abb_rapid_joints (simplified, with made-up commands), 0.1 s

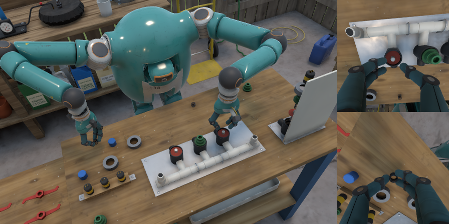R joints 71 116 -60 140 99 -69 -90, 303 -363 913, 1 0 -100, -71 71 -1, 11, tips 0 -15 146, 12 13 147, -12 13 147. L joints 99 54 -63 102 -87 97 -27, 482 115 953, -2 -1 -100, -12 -99 1, 28, tips 0 24 145, 12 -21 146, -12 -21 146. Torso joints 433. Base. Camera 1012 -249 1725, -65 19 -73, 37 93 -9
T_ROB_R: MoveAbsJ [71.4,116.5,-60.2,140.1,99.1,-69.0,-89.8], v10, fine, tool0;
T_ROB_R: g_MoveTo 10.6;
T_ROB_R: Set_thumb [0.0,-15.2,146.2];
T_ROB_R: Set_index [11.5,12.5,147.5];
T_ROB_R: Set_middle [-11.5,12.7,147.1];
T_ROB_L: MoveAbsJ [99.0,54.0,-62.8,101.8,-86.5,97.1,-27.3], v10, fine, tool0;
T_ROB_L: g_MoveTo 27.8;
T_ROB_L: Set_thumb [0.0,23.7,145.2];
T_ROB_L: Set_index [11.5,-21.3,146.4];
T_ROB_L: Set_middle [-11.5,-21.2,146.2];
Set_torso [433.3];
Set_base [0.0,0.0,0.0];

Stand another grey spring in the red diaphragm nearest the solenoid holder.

T_ROB_R: MoveAbsJ [76.8,110.3,-53.1,137.8,104.8,-79.5,-84.9], v300, fine, tool0;
T_ROB_R: g_MoveTo 0.0;
T_ROB_R: Set_thumb [0.0,-3.1,141.2];
T_ROB_R: Set_index [11.5,6.5,144.4];
T_ROB_R: Set_middle [-11.5,4.7,144.2];
T_ROB_L: MoveAbsJ [98.4,60.6,-60.3,106.7,-83.3,98.8,-28.3], v300, fine, tool0;
T_ROB_L: g_MoveTo 25.0;
T_ROB_L: Set_thumb [0.0,21.9,145.1];
T_ROB_L: Set_index [11.5,-21.0,146.1];
T_ROB_L: Set_middle [-11.5,-20.7,146.3];
Set_base [0.0,0.1,0.0];
